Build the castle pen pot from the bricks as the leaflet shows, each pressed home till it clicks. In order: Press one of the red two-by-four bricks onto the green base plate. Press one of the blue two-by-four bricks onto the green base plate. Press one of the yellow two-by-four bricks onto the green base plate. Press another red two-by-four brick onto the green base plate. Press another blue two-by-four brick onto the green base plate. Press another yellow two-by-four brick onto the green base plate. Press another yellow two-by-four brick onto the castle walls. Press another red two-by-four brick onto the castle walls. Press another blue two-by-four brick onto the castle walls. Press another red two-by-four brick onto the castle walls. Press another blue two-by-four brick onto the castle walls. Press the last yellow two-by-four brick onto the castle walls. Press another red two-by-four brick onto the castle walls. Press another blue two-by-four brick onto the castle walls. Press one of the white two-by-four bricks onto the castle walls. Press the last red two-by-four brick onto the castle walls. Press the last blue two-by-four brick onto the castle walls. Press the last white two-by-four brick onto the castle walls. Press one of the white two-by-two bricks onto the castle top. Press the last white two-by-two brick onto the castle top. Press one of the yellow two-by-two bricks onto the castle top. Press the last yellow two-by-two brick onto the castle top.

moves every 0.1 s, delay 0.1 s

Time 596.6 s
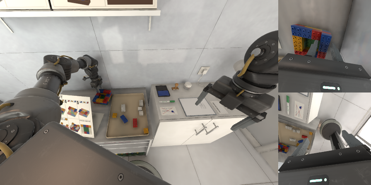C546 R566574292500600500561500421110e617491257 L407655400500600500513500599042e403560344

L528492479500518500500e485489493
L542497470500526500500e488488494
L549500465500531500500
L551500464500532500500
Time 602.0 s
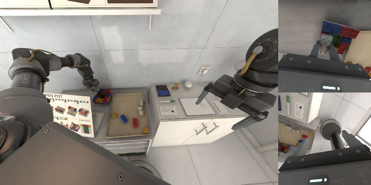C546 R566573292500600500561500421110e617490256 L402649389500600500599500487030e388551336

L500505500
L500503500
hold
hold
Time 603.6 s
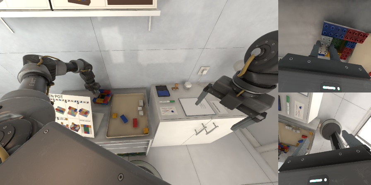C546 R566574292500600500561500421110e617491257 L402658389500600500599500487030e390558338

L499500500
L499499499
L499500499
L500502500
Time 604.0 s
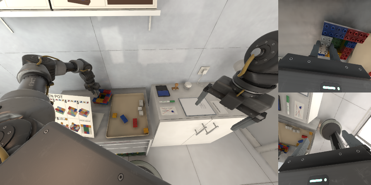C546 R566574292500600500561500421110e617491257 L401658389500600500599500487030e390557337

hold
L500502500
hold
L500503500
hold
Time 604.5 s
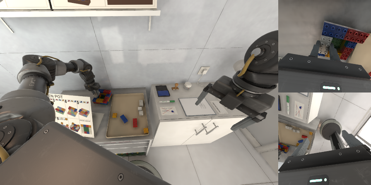C546 R566574292500600500561500421110e617491257 L401658389500600500599500487030e390558337

hold
L500508500
L500514500
L500515500
hold
L500508500
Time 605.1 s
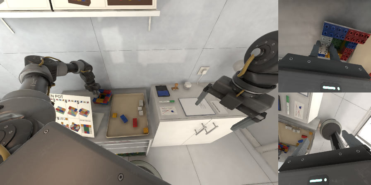C546 R566574292500600500561500421110e616491258 L401659390500600501599500487030e390559339

L500502500
L500501500
hold
hold
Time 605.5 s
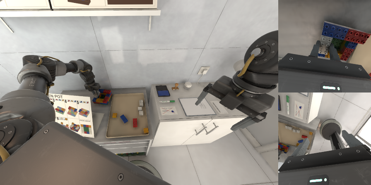C546 R566574292500600500561500421110e617491257 L402659389500600500599500487030e390558337

hold
L500501499
L500501499500500500512
hold
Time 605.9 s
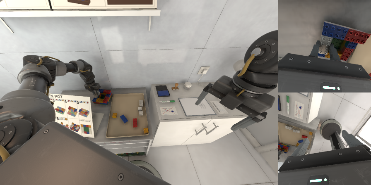C546 R566574292500600500561500421110e617490257 L401659389500600500599500487030e390558337

hold
hold
L500496500
L500486500
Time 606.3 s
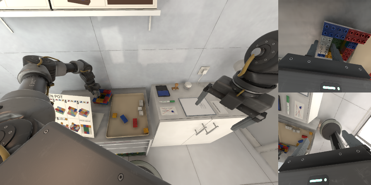C546 R566574292500600500561500421110e617490257 L402659389500600500599500487042e390558337

L502479499500501500500
L507481495500503500500
L516487488500507500532
L530494478500513500500
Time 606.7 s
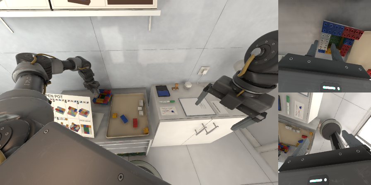C546 R566574292500600500561500421110e617491257 L403653388500600501599500485042e388555335

L543498470499518500500
L549500466499521500500e503495503
L551500465500522500500e507494506
L551500464500522500500
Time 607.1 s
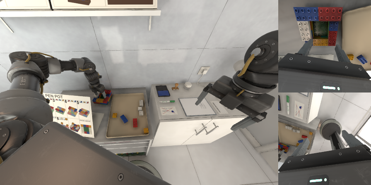C546 R566574292500600500561500421110e617490257 L420651377500600500592500461074e387552335

L551500464499522500500
L550500464499522499500
L550500464499522499500
Re499500500 L551500464500522500500e536499519
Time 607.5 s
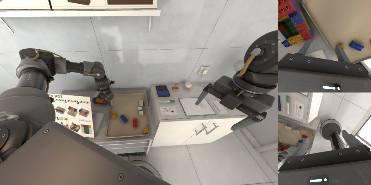C546 R566574292500600500561500421110e617491257 L442651362500600500574500433074e394552339

L551500465500522500500e542498520
L551500464499522500500e547501519
L550501464499522500500e552504517
L551504464500522500500e558506515
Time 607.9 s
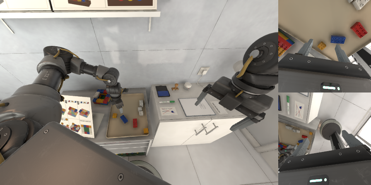C546 R566575292500600500561500421110e617491257 L464652346500600500548501412074e411553348

L549508465500521499500e559509510
L545516468499519499500
L536520474499516500500
L523520484500510500500
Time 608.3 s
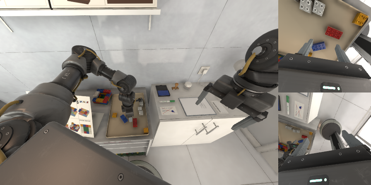C546 R566573292500600500561500421110e616490257 L485654332500600500519500402074e436556353

L510517492500505500500
L503511497
L500505500
hold
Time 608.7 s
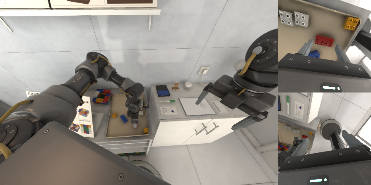C546 R566573292500600500561500421110e617490256 L492661327499600500508500400074e446562353

L500500500
hold
hold
L500503501
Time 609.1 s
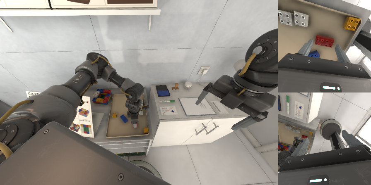C546 R566573292500600500561500421110e617490257 L492662327500600500509500400074e445562353

L500507501
L500511500
L500513500
L500512500
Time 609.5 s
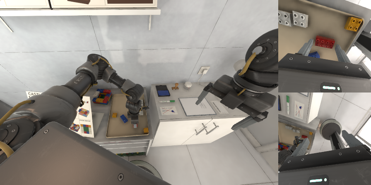C546 R566573292500600500561500421110e617490256 L492664328500600500509500400074e446565353

L500508500
hold
hold
L500500500500499500477
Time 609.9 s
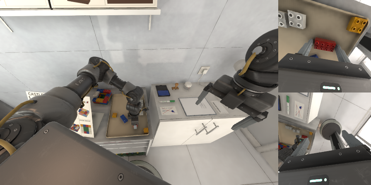C546 R566573292500600500561500421110e617490256 L492668328500600500509500400074e446568352

hold
hold
hold
hold
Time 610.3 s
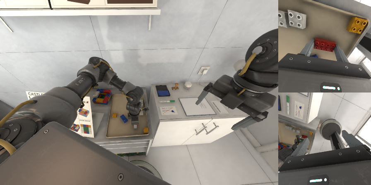C546 R566573292500600500561500421110e617490256 L492668328500600500510500400063e446568352

hold
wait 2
L500491500
L500481500
L500474500
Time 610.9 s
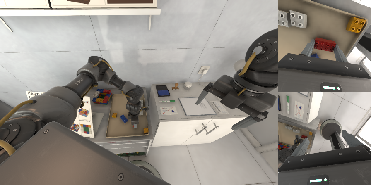C546 R566573292500600500561500421110e617490256 L492666328500600500510500400062e445567352

L499470500e497474503
L493470503500498500500e491473502
L485472508500494500500
L470479518500486500500
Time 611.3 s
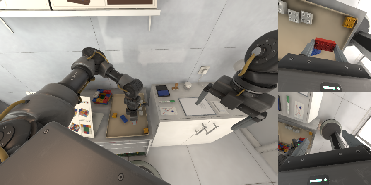C546 R566574292500600500561500421110e616490257 L489654329500600500512500401062e443557353

L455487527500480500500
L446494532500476500500
L444499534500475500500e435496485
L444500534500475500500e440496481
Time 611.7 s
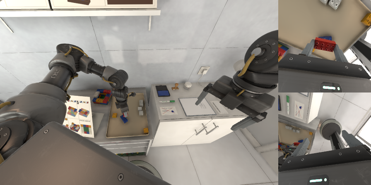C546 R566574292500600500561500421110e617490257 L470649340500600500542500409062e421552351

L444500533500475500500e444496478
L445499533500475500500
L444500533500475501500
L444500533501475501500
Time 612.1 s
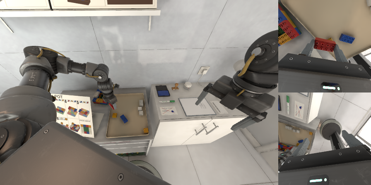C546 R566574292500600500561500421110e617490257 L445649354501600499573499431062e396550341

L445500533501476500500
L444500532500476500500
L444500531500475501500e481500487
L449500527501477501500e489500489
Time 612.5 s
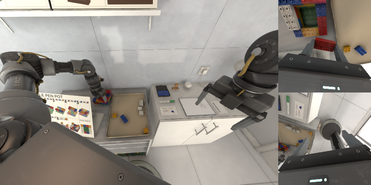C546 R566574292500600500561500421110e617490257 L421649368501600499593499462062e382552331

L457500523501481501500e492499494
L472501515500488500500
L486502508500494500500
L495506503
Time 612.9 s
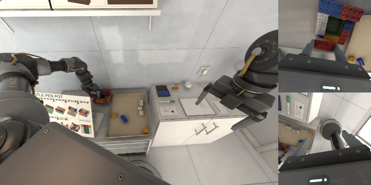C546 R566574292500600500561500421110e617490257 L405649376501600500599499486062e379552328

L499507501
L501505500
L501502500
hold
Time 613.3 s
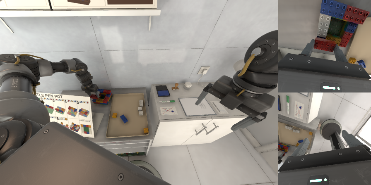C546 R566574292500600500561500421110e617490257 L404652377500600500599500487062e379553329

hold
L501503499500499500500
L501507499
L501511500
L500513502
